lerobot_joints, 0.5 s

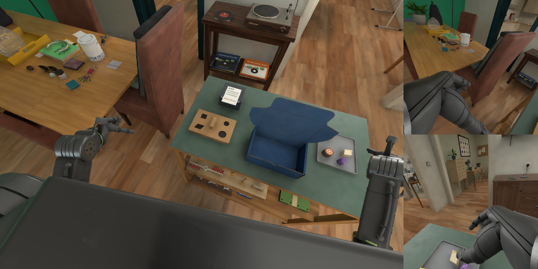R joints -6 25 23 102 -11 -59 104, 467 -551 190, 73 -9 -68, -13 -99 0, 27, tips 13 12 105, 13 67 106, 5 37 63, -8 34 56, -18 33 50. L joints -29 16 28 133 27 -60 70, 385 358 213, 56 -47 -68, -51 -84 16, 81, tips 13 10 103, 18 -89 104, 3 -89 105, -11 -90 102, -24 -88 86. Torso joints 871. Base. Camera 116 13 724, 49 10 -87, 20 -98 0
{"right_j1.pos": -6.1, "right_j2.pos": 24.7, "right_j3.pos": 22.6, "right_j4.pos": 101.9, "right_j5.pos": -10.7, "right_j6.pos": -59.5, "right_j7.pos": 104.4, "right_grip.pos": 33, "right_thumb_x.pos": 13.0, "right_thumb_y.pos": 12.3, "right_thumb_z.pos": 104.7, "right_index_x.pos": 13.0, "right_index_y.pos": 66.6, "right_index_z.pos": 105.6, "right_middle_x.pos": 5.2, "right_middle_y.pos": 36.8, "right_middle_z.pos": 62.5, "right_ring_x.pos": -8.4, "right_ring_y.pos": 33.7, "right_ring_z.pos": 55.7, "right_little_x.pos": -18.2, "right_little_y.pos": 32.9, "right_little_z.pos": 50.5, "left_j1.pos": -29.2, "left_j2.pos": 16.1, "left_j3.pos": 27.8, "left_j4.pos": 133.3, "left_j5.pos": 26.6, "left_j6.pos": -60.1, "left_j7.pos": 70.4, "left_grip.pos": 100, "left_thumb_x.pos": 12.6, "left_thumb_y.pos": 10.3, "left_thumb_z.pos": 103.3, "left_index_x.pos": 17.8, "left_index_y.pos": -89.0, "left_index_z.pos": 104.3, "left_middle_x.pos": 3.3, "left_middle_y.pos": -89.5, "left_middle_z.pos": 105.3, "left_ring_x.pos": -10.6, "left_ring_y.pos": -90.1, "left_ring_z.pos": 102.1, "left_little_x.pos": -23.7, "left_little_y.pos": -87.9, "left_little_z.pos": 85.7, "t1.pos": 870.9, "forward.pos": 0.0, "left.pos": 0.0, "turn_left.pos": 0.0}

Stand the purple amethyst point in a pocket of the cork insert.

{"right_j1.pos": -6.3, "right_j2.pos": 24.4, "right_j3.pos": 22.2, "right_j4.pos": 100.6, "right_j5.pos": -11.5, "right_j6.pos": -58.0, "right_j7.pos": 105.3, "right_grip.pos": 34, "right_thumb_x.pos": 13.0, "right_thumb_y.pos": 12.2, "right_thumb_z.pos": 104.7, "right_index_x.pos": 12.8, "right_index_y.pos": 67.7, "right_index_z.pos": 105.6, "right_middle_x.pos": 5.9, "right_middle_y.pos": 36.8, "right_middle_z.pos": 62.7, "right_ring_x.pos": -8.5, "right_ring_y.pos": 33.0, "right_ring_z.pos": 55.8, "right_little_x.pos": -18.1, "right_little_y.pos": 33.0, "right_little_z.pos": 50.5, "left_j1.pos": -29.4, "left_j2.pos": 15.5, "left_j3.pos": 27.2, "left_j4.pos": 131.9, "left_j5.pos": 26.2, "left_j6.pos": -58.3, "left_j7.pos": 69.6, "left_grip.pos": 100, "left_thumb_x.pos": 12.6, "left_thumb_y.pos": 10.3, "left_thumb_z.pos": 103.3, "left_index_x.pos": 17.8, "left_index_y.pos": -89.0, "left_index_z.pos": 104.3, "left_middle_x.pos": 3.3, "left_middle_y.pos": -89.5, "left_middle_z.pos": 105.3, "left_ring_x.pos": -10.6, "left_ring_y.pos": -90.1, "left_ring_z.pos": 102.1, "left_little_x.pos": -23.7, "left_little_y.pos": -87.9, "left_little_z.pos": 85.8, "t1.pos": 833.9, "forward.pos": 0.0, "left.pos": 0.0, "turn_left.pos": 0.0}
